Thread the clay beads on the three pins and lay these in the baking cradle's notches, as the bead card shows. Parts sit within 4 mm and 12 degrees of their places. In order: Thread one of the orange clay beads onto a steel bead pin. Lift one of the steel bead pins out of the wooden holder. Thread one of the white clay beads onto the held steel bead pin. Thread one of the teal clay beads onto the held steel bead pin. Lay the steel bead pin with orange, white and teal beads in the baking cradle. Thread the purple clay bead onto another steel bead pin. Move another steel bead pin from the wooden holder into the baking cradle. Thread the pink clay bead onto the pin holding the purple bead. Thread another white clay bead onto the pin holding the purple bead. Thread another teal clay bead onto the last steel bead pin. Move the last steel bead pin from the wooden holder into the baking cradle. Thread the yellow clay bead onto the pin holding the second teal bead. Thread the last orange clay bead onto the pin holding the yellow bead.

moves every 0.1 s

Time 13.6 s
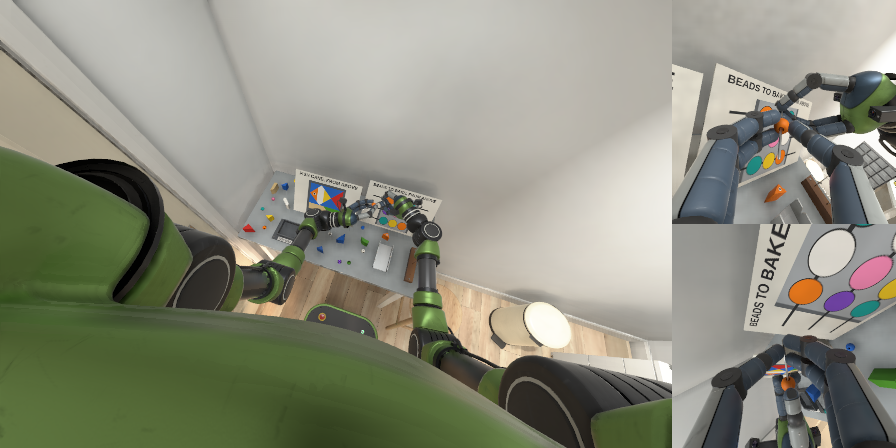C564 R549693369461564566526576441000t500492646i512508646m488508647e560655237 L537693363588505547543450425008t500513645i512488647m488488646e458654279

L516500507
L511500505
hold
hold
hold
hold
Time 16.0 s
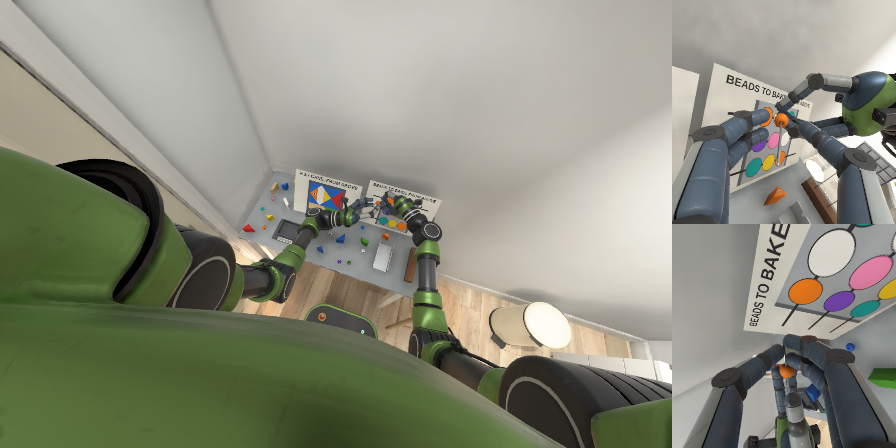C564 R549693369461564566526576441000t500492646i512508647m488508647e560655237 L537693363588505547543450425032t500525646i512476647m488476647e458654279

L459499476498500503500
L460501475494499509500
L469507474488498517500
L483514474482497526500
L496521473478496532500
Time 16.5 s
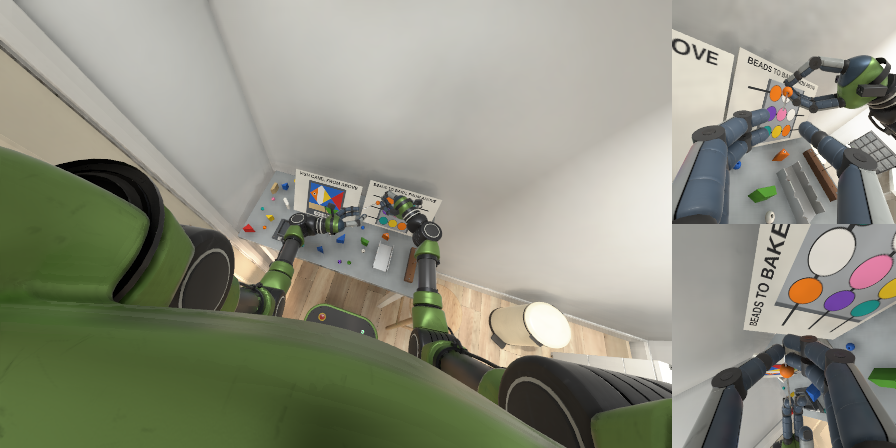C564 R549693369461564566526576441000t500492646i512508647m488508647e560655238 L524695354586519547550450429032t500525646i512476647m488476647e453655261

L504525472475496536500
L508527470474495537500
L510528470474495537500
L512530469475494537500
L513531470475494537500
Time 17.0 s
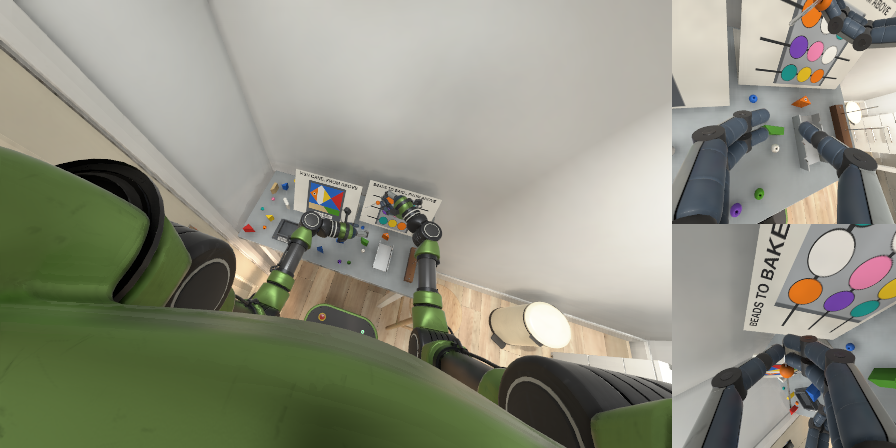C564 R549693369461564566526576441000t500492646i512508647m488508647e560655238 L526709341556577532579463451032t500525646i512476647m488476647e450655253

L514533472476493538500
L515538475476493538500
L514538481479493534500
L512535489483494528500
L509527494488496519500
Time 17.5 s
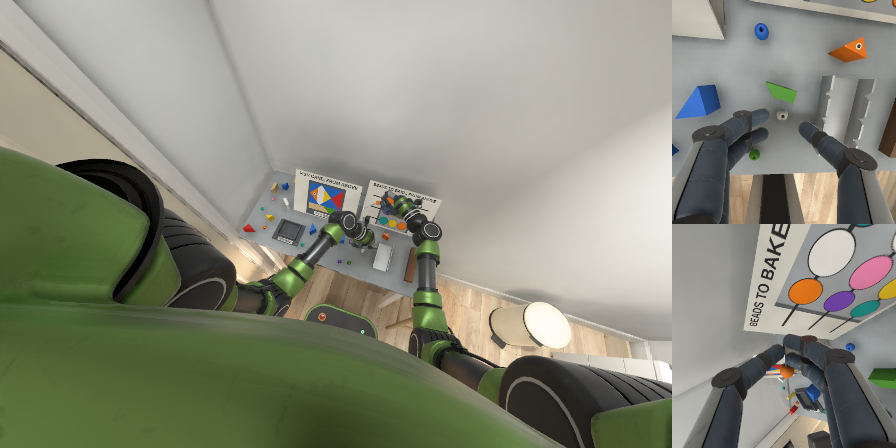C564 R549693369462564566526576441000t500492646i512508647m488508647e560655238 L530724332510599506594493467032t500525646i512476647m488476647e457655267

L505515497493498511500
hold
hold
L499500499
hold
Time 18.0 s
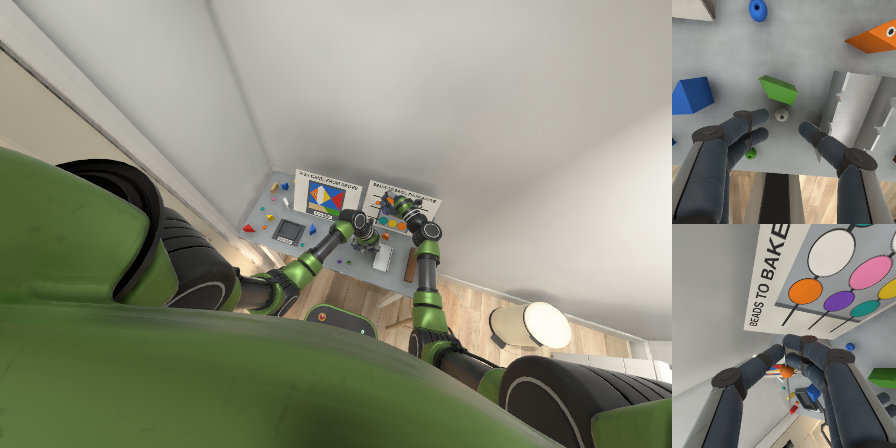C564 R549693369461564566526576441000t500492646i512508647m488508647e560655238 L532728331500600500595500468032t500525646i512476647m488476647e461655271

hold
hold
L499510499t500494500i500506500m500505500
L499519499
L499522499i500506500m500505500
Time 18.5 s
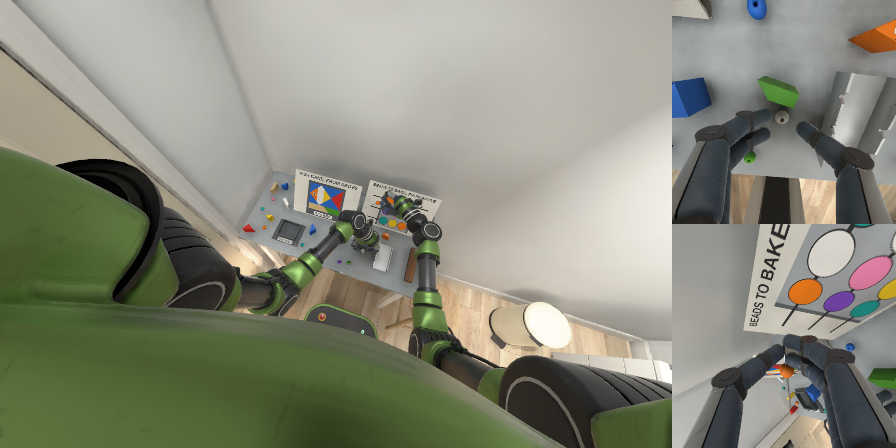C564 R549693369461564566526576441000t500492646i512508647m488508647e560655238 L531731331500600500595500468024t500521646i512480647m488479647e461654272

L499518499t500494500i500506500m500505500
L499511499t500495500i500506500m500505500
Lt500494500i500506500m500505500
Lt500494500i500507499m500505500
L500501499t500494500i500506500m500505500
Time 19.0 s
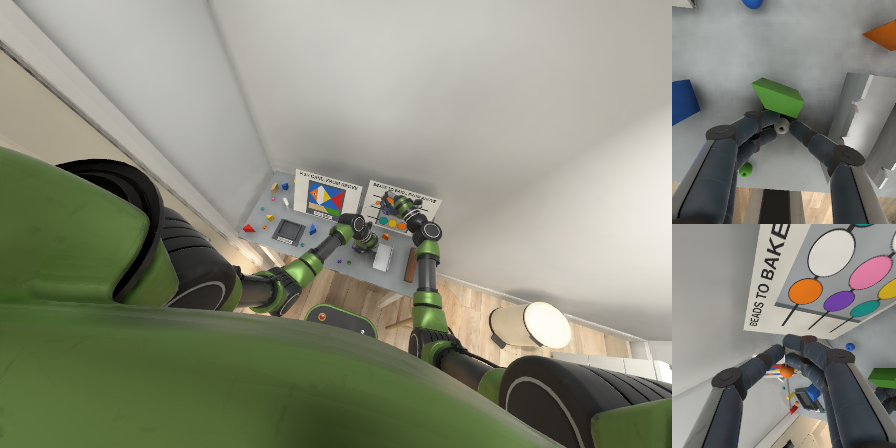C564 R549693369461564566526576441000t500492646i512508647m488508647e560655238 L531736331500600500595500469011t500514646i512486647m488485647e462654273

Lt500500499i500501499m500505500
Lt500498499i500503499m500501500
Lt500494498i500505498m500503499
hold
hold
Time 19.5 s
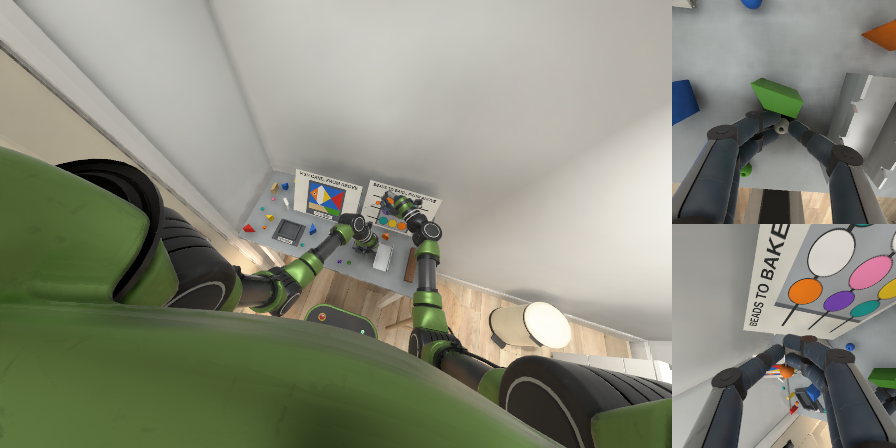C564 R549693369461564566526576441000t500492646i512508647m488508647e560655238 L532736331500600500595500469008t500513646i512488647m488488647e462654273

hold
L496488497502501497500
L493475496505503493500
L486461496512506485500
L480453498518509477500
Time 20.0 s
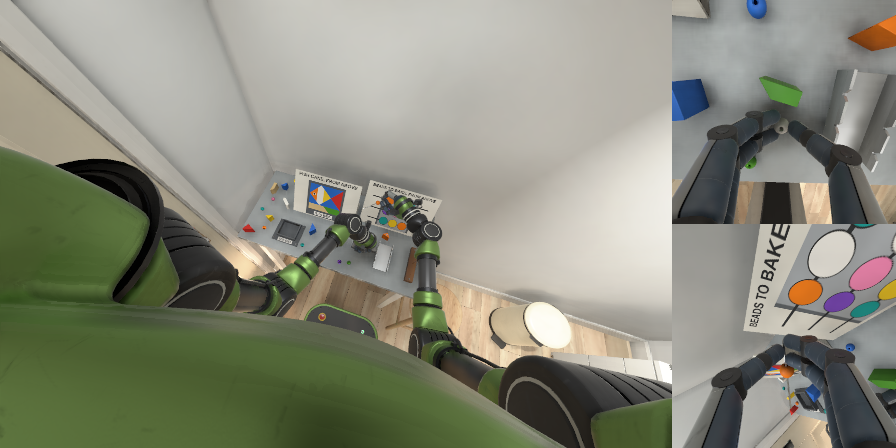C564 R549693369461564566526576441000t500492646i512508647m488508647e559655237 L530730330507600505594495466008t500512646i512487647m488487647e457655267

L477452505524511471500
L478455513527511468500
L481460521528511467500
L483463526529511467500
L485466529529511467500
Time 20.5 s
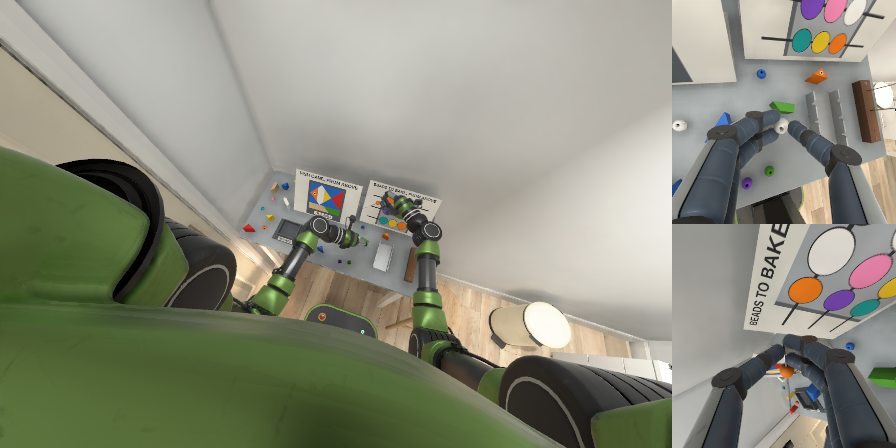C564 R549693369461564566526576441000t500492646i512508647m488508647e560655238 L523712337550580533580473446008t500512646i512487647m488487647e448655251

L485467530530510466500
L486468530530510466500
L486469529530509466500
L487472526530508467500
L489476523528507469500
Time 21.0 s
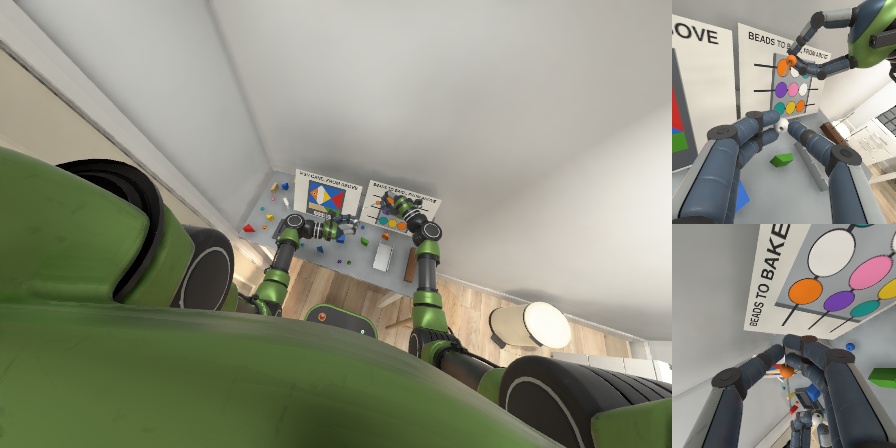C564 R549693369461564566526576441000t500492646i512508647m488508647e560655238 L518699349583532547555468423008t500512646i512487647m488487647e452655257

L496482519522505476500
L503489515515503484500
L506494508508502492500
L505497503
hold
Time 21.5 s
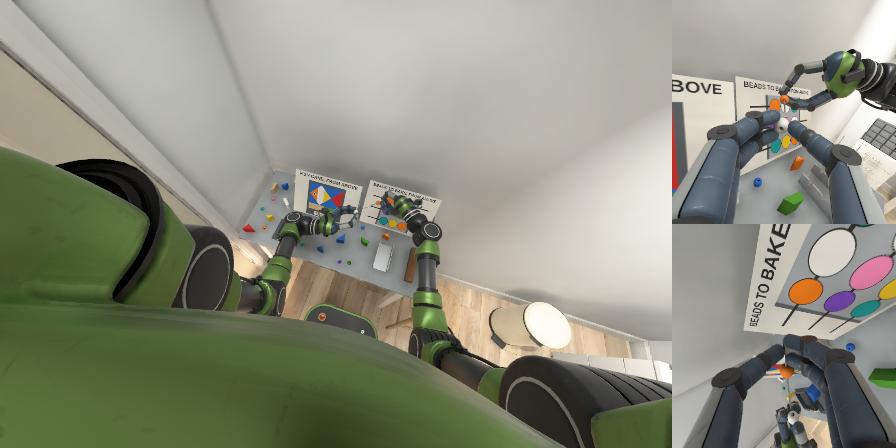C564 R549693369462564566526576441000t500492646i512508647m488508647e560655237 L519694354589502546545474414008t500512646i512487647m488487647e454655268

hold
hold
hold
hold
L503498500t500496498m500504498
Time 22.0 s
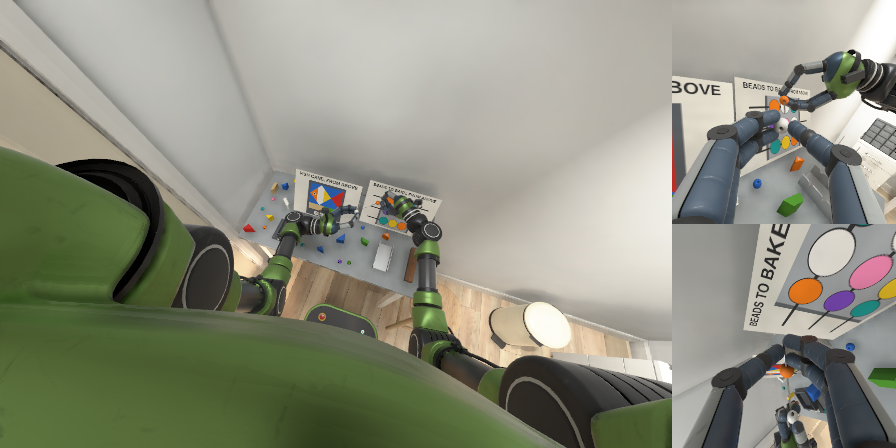C564 R549693369461564566526576441000t500492646i512508647m488508647e560655238 L519693355589502546545474414008t500512646i512487647m488487647e454655269

L506497500499499501500
L508496500499498502500
L508496500
L508497501
L507498502
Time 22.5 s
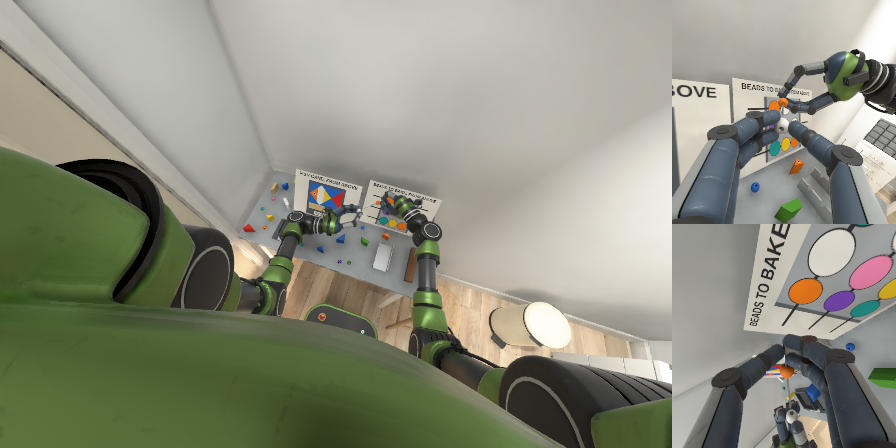C564 R549693369461564566526576441000t500492646i512508647m488508647e560655238 L522692355588504547546474415008t500513646i512488647m488488646e454655268

L507500503
L506500503
L506500502
L506499501
hold
